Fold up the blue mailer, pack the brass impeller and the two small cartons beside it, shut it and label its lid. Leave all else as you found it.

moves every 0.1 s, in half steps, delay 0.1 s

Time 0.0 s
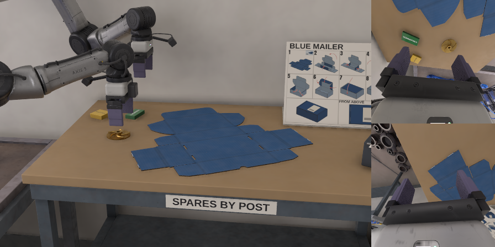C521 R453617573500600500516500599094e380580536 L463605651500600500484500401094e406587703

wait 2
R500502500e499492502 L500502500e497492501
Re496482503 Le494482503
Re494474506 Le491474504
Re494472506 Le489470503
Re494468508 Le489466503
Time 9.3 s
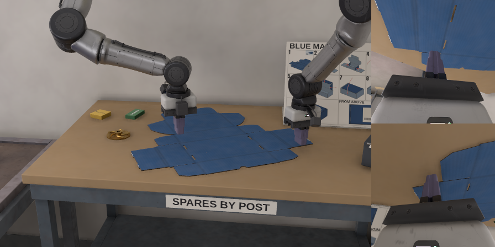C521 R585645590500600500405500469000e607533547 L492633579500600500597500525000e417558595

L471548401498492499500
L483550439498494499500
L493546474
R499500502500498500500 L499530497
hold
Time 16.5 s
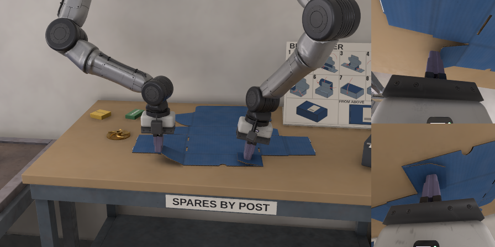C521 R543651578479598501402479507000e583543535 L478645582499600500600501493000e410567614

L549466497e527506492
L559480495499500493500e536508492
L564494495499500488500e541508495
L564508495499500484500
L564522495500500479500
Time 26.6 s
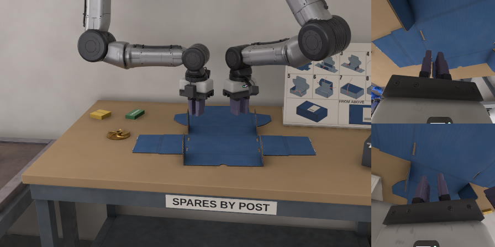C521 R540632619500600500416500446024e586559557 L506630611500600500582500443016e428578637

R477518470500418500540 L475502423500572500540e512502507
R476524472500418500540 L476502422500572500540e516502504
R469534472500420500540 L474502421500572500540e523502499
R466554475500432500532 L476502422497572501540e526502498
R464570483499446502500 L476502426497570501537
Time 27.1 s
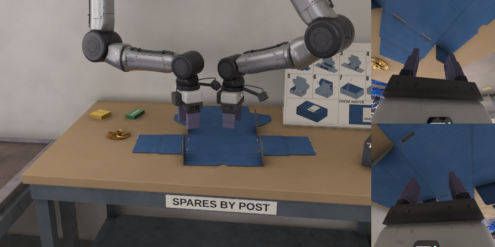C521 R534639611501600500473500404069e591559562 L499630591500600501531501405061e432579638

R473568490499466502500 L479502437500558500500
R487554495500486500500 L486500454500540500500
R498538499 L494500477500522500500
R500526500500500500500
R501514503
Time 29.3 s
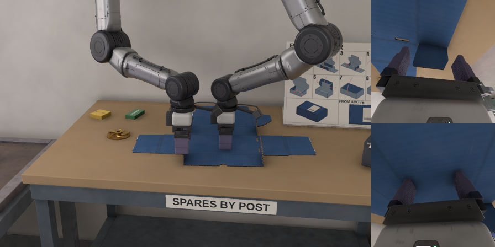C521 R529653609500600500493500400088e585564567 L496643579500600501493500400094e439579635

L499496524
L498488517
L499482520
L499478524
L500476530
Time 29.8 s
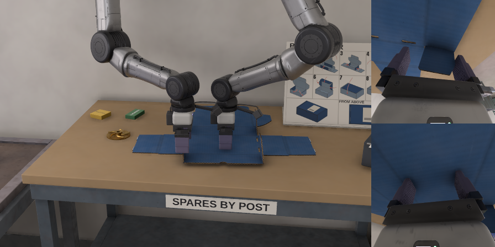C521 R529653609500600500493500400088e585564567 L496643584500600500493500400094e438580639

L501476532
L502478539
L502478544
L501482550
L502488553e495500540
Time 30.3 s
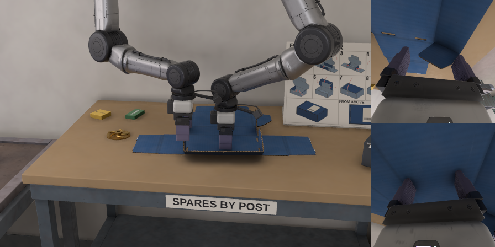C521 R529653609500600500493500400088e585564567 L497636591500600499493499400094e435580645

L501494555
L502500556
L501508555
L500512552
L500516543
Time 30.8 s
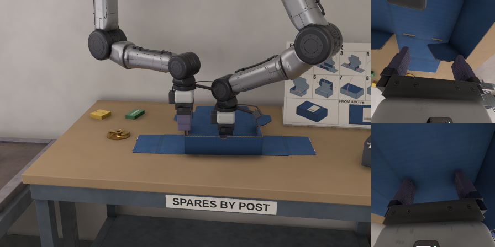C521 R529653609500600500493500400088e585564567 L498633603500600498493498400094e433580654

R499518493500500500460 L499516531
R499500488500500500460 L498512517
R498474483500500500460
R495434475
R495404475500500500460 L496508503
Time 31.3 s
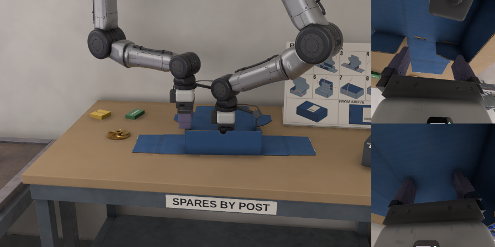C521 R529651607500600500493500400080e586563566 L498635609500600499493499400094e432580658

R491400466500500504461
R484412453501500512500
R473444436502500522500
R465478425503500529500e527458467
R461508432501500528500
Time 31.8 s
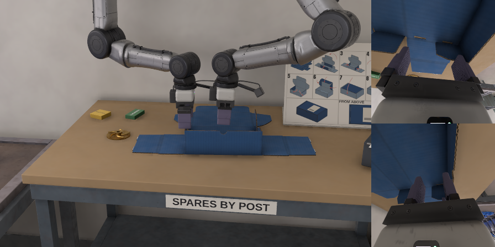C521 R526630597492600501493500400036e594553556 L498635609500600499493499400094e432580658

R465528450501500523500
R472546476501502514500
R480558496
R486554506
R490540506500500500468
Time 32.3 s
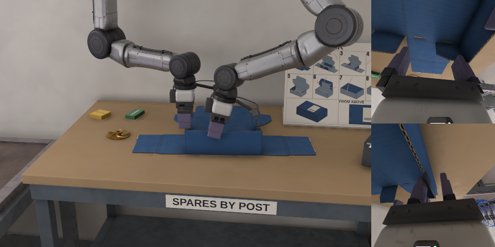C521 R518637586476597502493500400032e593552553 L498635609500600499493499400094e432580658

R495520504
R500508504
hold
hold
hold
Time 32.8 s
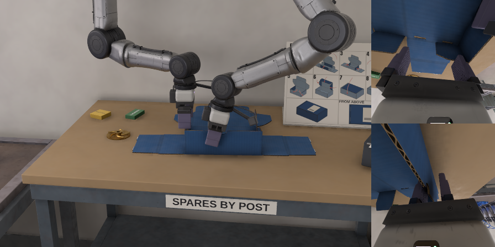C521 R517643587476597502493500400022e590555555 L498635609500600499493499400094e432580658

hold
hold
R499500497
hold
hold
L498492508
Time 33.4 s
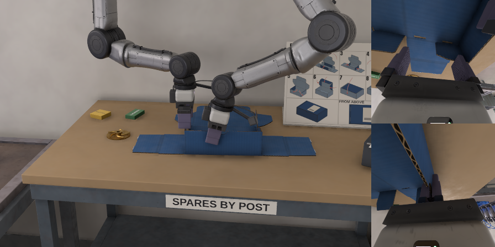C521 R517643587476597502492500400002e590555555 L498635609500600498493498400094e432580658

L500478521
L505474555
L509480586e493492564
L510490609500500500500
L511502608
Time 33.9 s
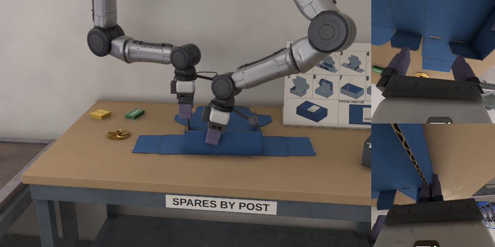C521 R517643587476597503493501400002e590555555 L499630622500600500493500400094e431579665

L508526579
L503546547
R501506498 L501546519
R501510498 L500536504
R500514500 L501538498500502500500
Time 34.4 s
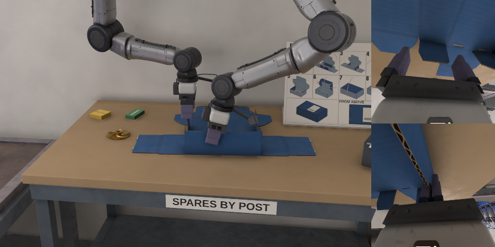C521 R517643587476597503493501400002e590555555 L500638637500600500493500400094e429577675

R500518500 L499544497
L498532487500502500500
L494512477
L495496475
L497490480
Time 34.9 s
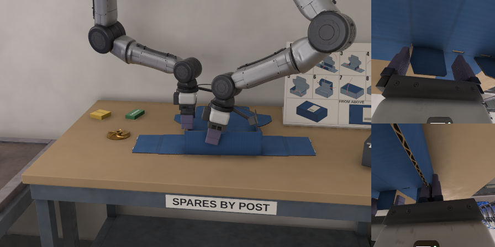C521 R517643587476597503493501400002e590555555 L500645634500600500491500400094e431577672

L496482478e503502495
L495478470
L495476466
R500518500 L495474461
L493474458
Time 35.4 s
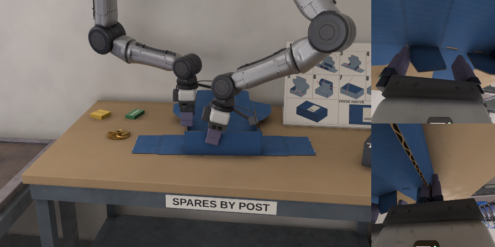C521 R517643587476597502494500400003e590555555 L500640630500600502492502400094e431578671

L492476451
L492480446
L491486443
L490492443
L490500443
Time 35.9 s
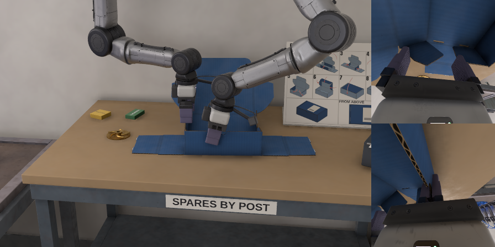C521 R517643587476597502494500400002e590555555 L499634620500600502492502400094e431579665

L490506445
L489514451
R499514502 L491518466
R499510502 L491520482495500502484e505500496
R499506502 L496520495
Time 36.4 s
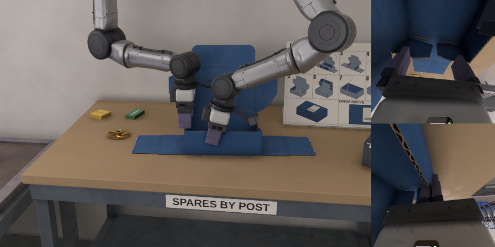C521 R517643587476597502494501400002e590555555 L498634608500600501491501400094e433580657

R499502502 L495520502
L495520504497500501500
hold
R500502500
hold
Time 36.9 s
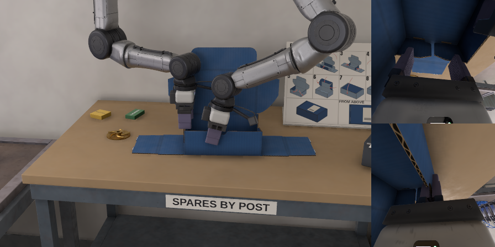C521 R517643587476597501493499400002e590555555 L498635607500600500491500400079e433580657

hold
R500502500500500500517
hold
hold
R500502500503500499500
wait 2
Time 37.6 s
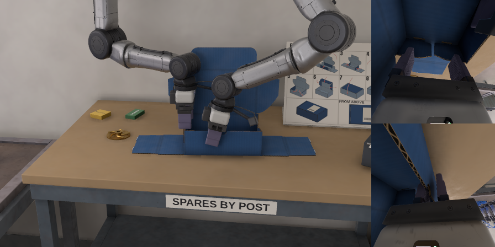C521 R517643587476597501493499400020e590555555 L498635607501600500491500400078e433580657

R504490502500500500506
R508470502
R520446501500502500518
R533424502500506500500
R562432503498516499500
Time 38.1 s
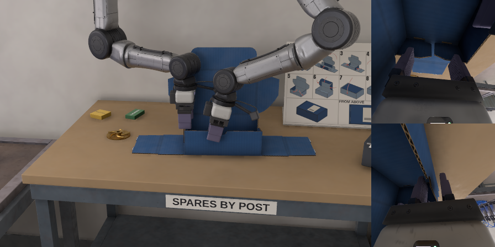C521 R519637587476597502493500400034e593552554 L498635607501600500491500400078e433580657

R596462508496534495500
R623490511494548494500
R631500513494552494500
R633502514492552494500
R630502515492552494500
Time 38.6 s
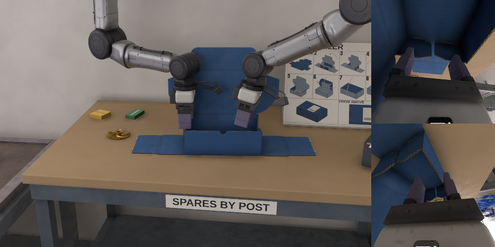C521 R544628589480598505463497407043e608535551 L498635607501600500491500400078e433580657

R632506515494556494500
R630510515493558492500
R627518517491564491500
R619530520491572491500
R610540522491576491500
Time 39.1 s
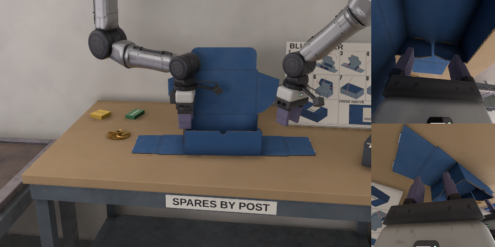C521 R577630593489599505422495438043e618521553 L498635607501600500491500400078e433580657

R604544521491578491500
R589548520490572493500
R571556515492558494500
R548560512494538494500
R524558506497520496500
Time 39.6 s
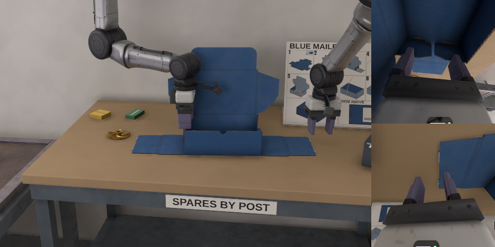C521 R602642598498600501400498498043e617527556 L498635607500600500491500400078e433580657

R508550502
R500538500500502500500
R499524502
hold
hold
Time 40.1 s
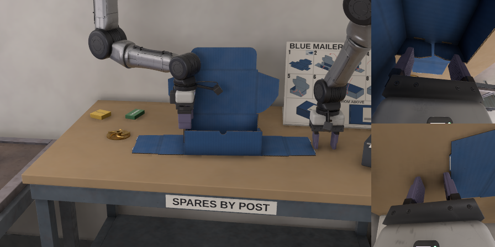C521 R605653599500600500400500507043e612536558 L498635607501600500491500400078e433580657

hold
R493504501
R486504501
R484502501
R486500501
R490496502501500512500
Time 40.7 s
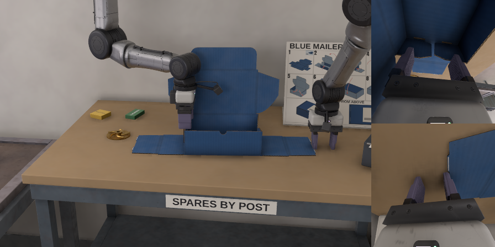C521 R604653599500600500400500507044e612537558 L498635607500600500491500400078e433580657

R487490502500500525500
R483488502502500535500
R478490502504500540500
R474492502504500543500e508496511
R467490503504500543500e497506501 L495516504
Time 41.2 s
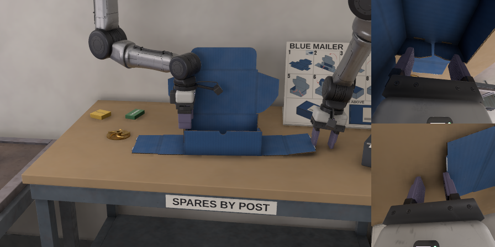C521 R603651599480598501402480507042e616533562 L498635608500600500491500400077e433580657

R459486505503500538508
R459476505502500522500
R464466504501500503518
R477454501499498484500
R487440500498498474527
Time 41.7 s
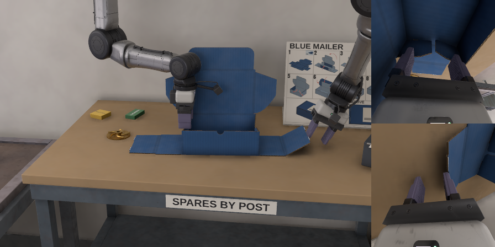C521 R598645599459591503409459507045e617530561 L498635608500600500491500400078e433580657

R478434499497500471500
R463434501499500477520
R447446506501500485500
R437462508500500496509
R424482507501500512500
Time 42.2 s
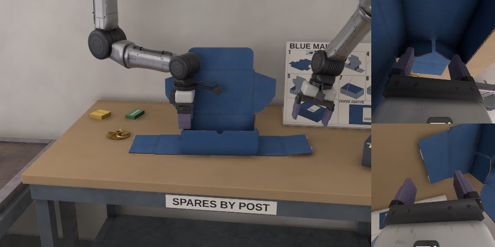C521 R591630600479598502403479507083e622518557 L498635608500600500491500400078e433580657

R415496507501500528500
R409506506503500542500
R410514507504500548500
R417522508505500541500
R424528507504500531486
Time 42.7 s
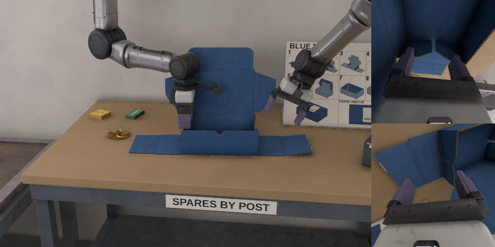C521 R569629601455589503411455507090e619524558 L498635608500600500491500400078e433580657

R434526506
R444522504498500504472
R456518502498498487500
R468518501498498474465
R484524501497500458500
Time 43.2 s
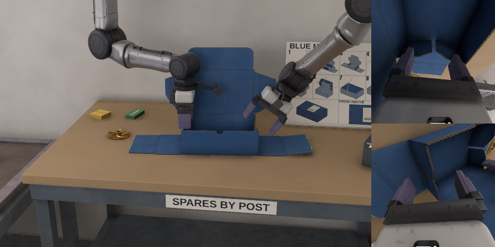C521 R552635602445584503416445506084e613536559 L498635608500600500491500400078e433580657

R495534502498502449475
R504542502498500444500
R506544501497500442491
R513540500494500438500
R516532499494502438500
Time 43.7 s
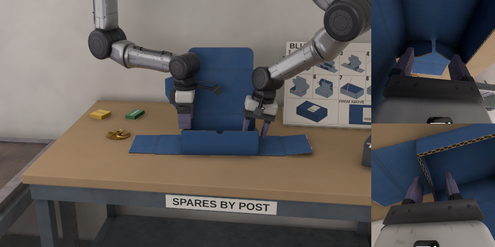C521 R551644602485599501401485506048e598547552 L498635608500600500491500400078e433580657

R516520499496500452500
R512510499498500470460
R513504498499498486460
R513500498500498496461
R514498499
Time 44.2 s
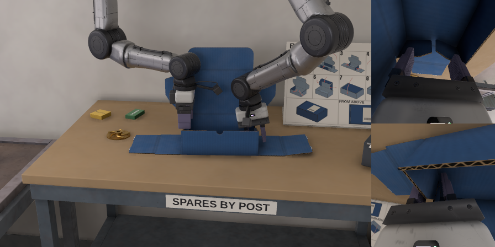C521 R554649602520598498402521507030e586556551 L498635608500600500491500400078e433580657

R513498500500500500500
R512498499
R513500500
R514502499498500495500
R514502499500500496497
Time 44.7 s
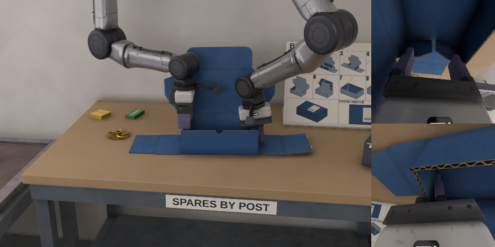C521 R555648602516599499402516507009e589554551 L498635608500600500491500400077e433580657

R512502499500498504500
R510502498500498513500
R510502498501498516500
R505500498501498514505
R505498498499498506503
